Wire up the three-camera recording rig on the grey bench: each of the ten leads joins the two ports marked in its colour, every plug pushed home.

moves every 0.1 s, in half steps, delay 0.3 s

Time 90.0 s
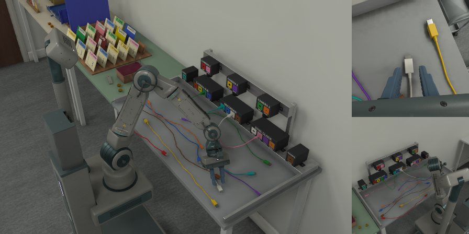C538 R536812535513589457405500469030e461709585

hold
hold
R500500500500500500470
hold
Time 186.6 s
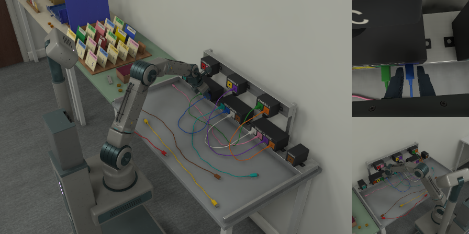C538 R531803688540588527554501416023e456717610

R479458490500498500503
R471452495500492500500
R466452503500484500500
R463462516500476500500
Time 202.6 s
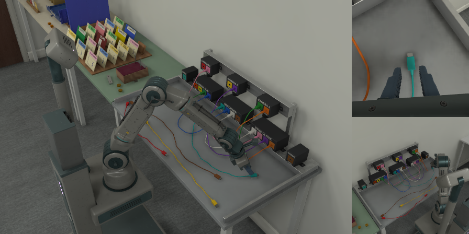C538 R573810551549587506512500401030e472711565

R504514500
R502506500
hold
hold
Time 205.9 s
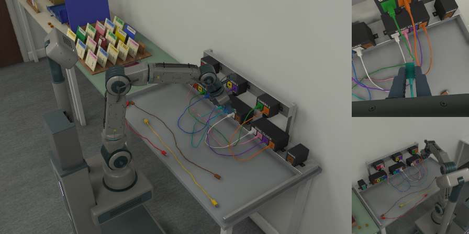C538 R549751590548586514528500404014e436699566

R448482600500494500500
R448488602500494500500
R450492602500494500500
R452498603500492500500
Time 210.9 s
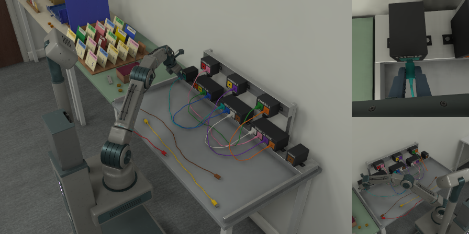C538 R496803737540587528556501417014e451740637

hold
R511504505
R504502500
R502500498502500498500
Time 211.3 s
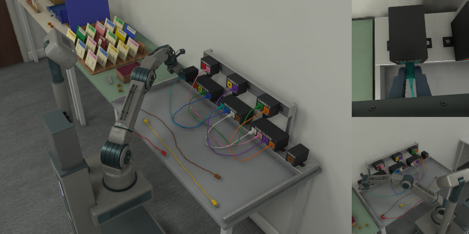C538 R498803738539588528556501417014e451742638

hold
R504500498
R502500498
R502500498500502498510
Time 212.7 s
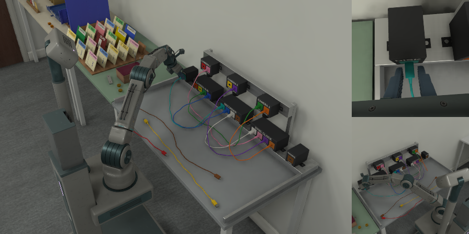C538 R497801737541587528555501417024e450739636

R487462409500518500500
R491472394500522500500
R499482386498526500500
R502486383498526500500
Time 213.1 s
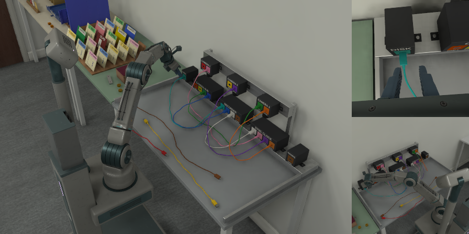C538 R494794731542587528554501416029e446728629

R505492385498526500500
R508494383500528500500
R511498384500528500500
R511498384498526500500
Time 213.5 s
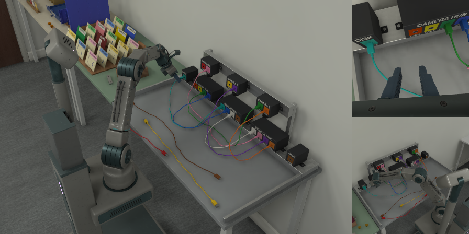C538 R492789709546587521540501408029e440715613

R513500386498526500500
R515502386498526500500
R519504386498526502500
R519504388498526500500
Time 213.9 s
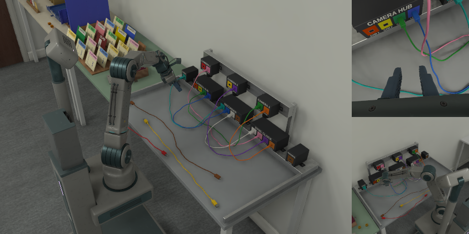C538 R494788682549586511520501402029e436706599

R521506387500528500500
R521506387500526500500
R525508387498526500500
R527508389498526500500
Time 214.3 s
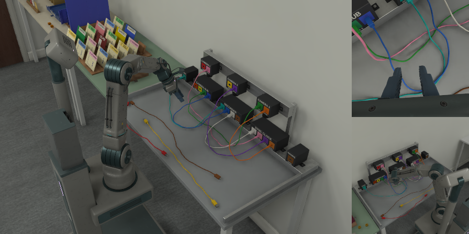C538 R498788658550587501501501400029e433702586

R527510391498526500500
R529510389500528500500
R531512390500526500500
R531512390500526500500
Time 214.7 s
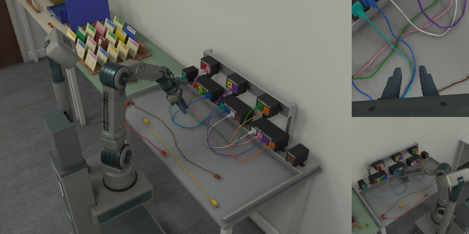C538 R503790635549587492483501401029e430699575

R533512390498526500500
R535514392498526500500
R538514394498526500500
R538514394500526500500
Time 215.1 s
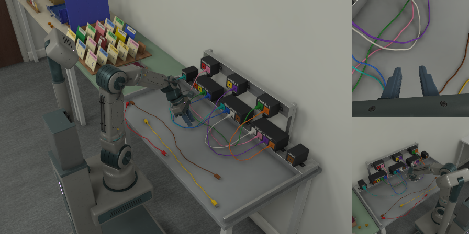C538 R510793612547587483464501407029e429699568

R538516394500526500500
R540518394498526500500
R540520397498526500500
R540522401500524500500
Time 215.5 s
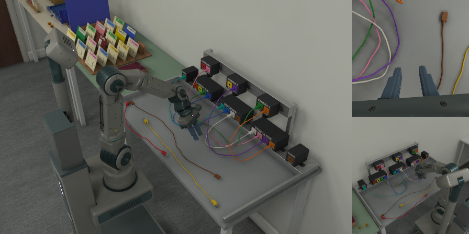C538 R518796590542587474448500415029e429699566

R535524410500516498500
R530524423500510498500
R520520444
R515516464500502500500
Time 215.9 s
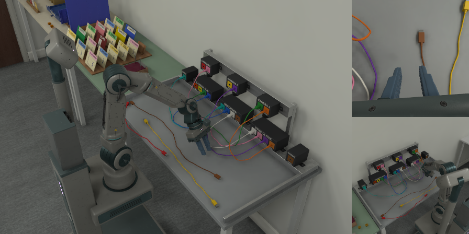C538 R526800568537587467433500426029e435699569

R506510483
hold
R500500500
R500500500
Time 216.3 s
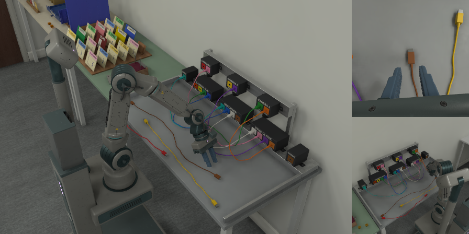C538 R531804556535587465430500429029e441700571

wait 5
R498500500
hold
hold
hold
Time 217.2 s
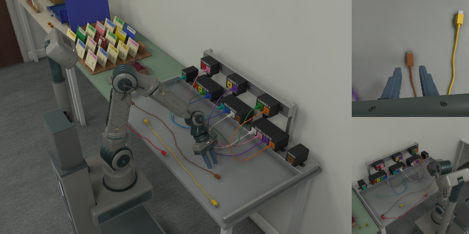C538 R531805555535587465430500429029e441700571

R504506498
R507514493
R515526486
R518534482500502500500
R519536484
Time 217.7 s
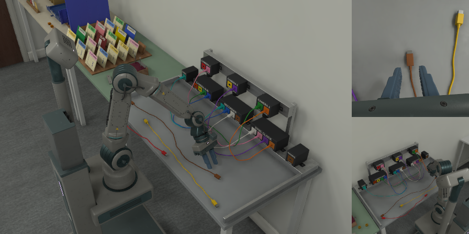C538 R532806555536587465430500429029e442701571

R515532486
R511528489
R507524493
R504516496
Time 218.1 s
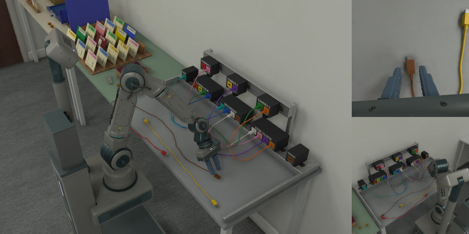C538 R535813552535587465429500430029e449703575

R502510496
hold
R500504498498500500471
hold
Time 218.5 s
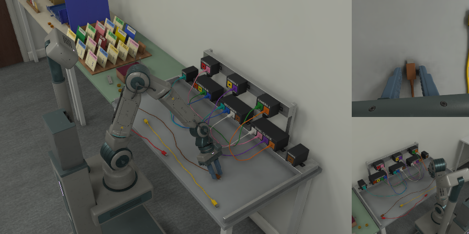C538 R537817550535587465429500430029e454705578

hold
R500504496
hold
hold
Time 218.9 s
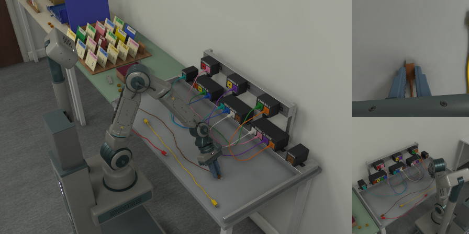C538 R537817550536586464429500429014e454705578

R500498496
R498490498
R500468502500496500500
R501448506500490500500
R509432507500480500500
R519428508500470502500
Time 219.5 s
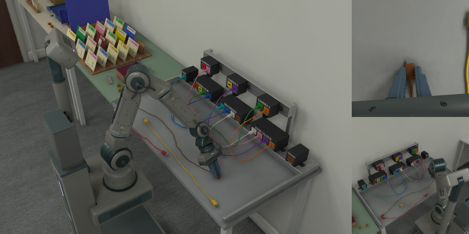C538 R537816550535586464429500430014e453704578

R531430507500464502500
R543438506502464500500
R555448505502464500500
R565456504500462500500
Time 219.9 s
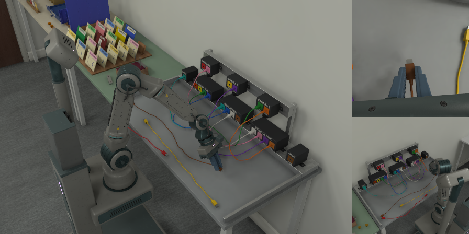C538 R538803551540586469439499421014e444701571

R571464503500460500500
R572472501500462500500
R574480501500462500500
R579486502500462500500
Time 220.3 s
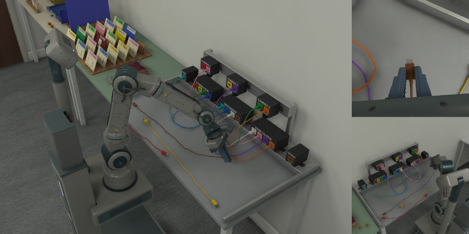C538 R547793552545587479458500409014e444701568

R578492500500462498500
R578496500500462498500
R579502502500462500500
R579506502500462500500
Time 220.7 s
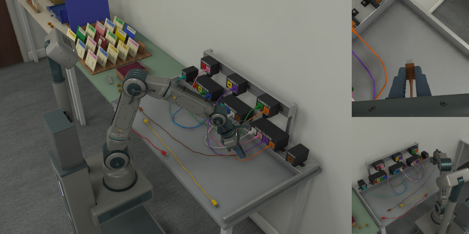C538 R564787553549587494488500401014e455704566

R578512500500462498500
R576516500500462498500
R575522503500462500500
R573528505502462500500
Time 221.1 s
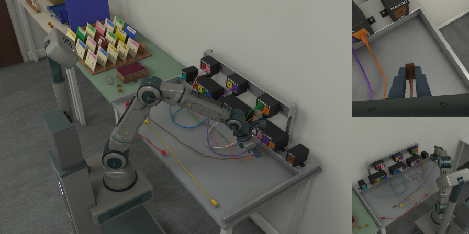C538 R581787553549587507515499401014e469710561

R571534507502466498500
R565542508500472498500
R553546511500480500500
R541544512500488500500
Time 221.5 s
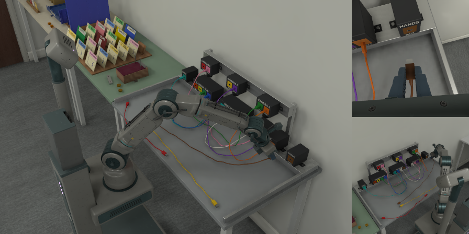C538 R594790554546587518538499408014e485722554

R527532511
R515520511
R507508505
hold
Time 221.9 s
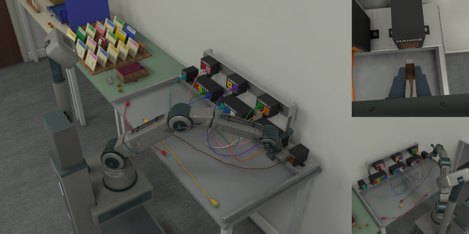C538 R608800556542587527555500416014e497735550

R502500500
hold
hold
hold
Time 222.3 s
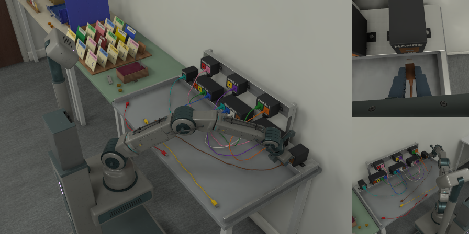C538 R610803557542586527555499417014e499738550

R504498502
R509498505
R511498507502500500500
R513500509
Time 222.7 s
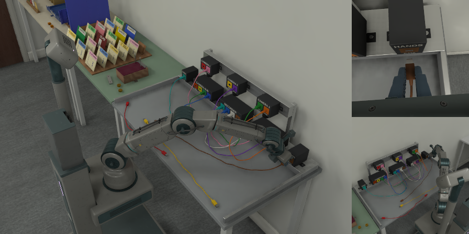C538 R610803557542586527555499417014e499738550

R515500509
R515500511
R515500511500498498500
R515500511
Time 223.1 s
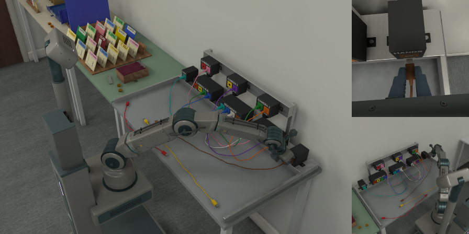C538 R613802558542586528555500417014e501740551

hold
R513500509
hold
hold
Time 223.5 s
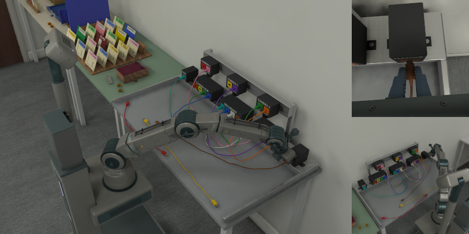C538 R614802559541587528556500417014e503744551

R517502510
R524504516
R524506516
hold
R511502505
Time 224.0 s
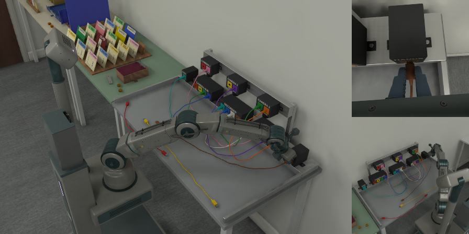C538 R615802560541587528556500417014e504745552

R502500502
R500500500
hold
hold
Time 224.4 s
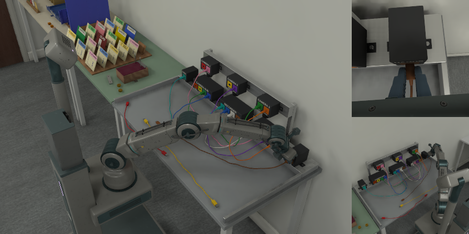C538 R615802560541587528556500417014e504745552

R502500502502500500511
hold
hold
hold
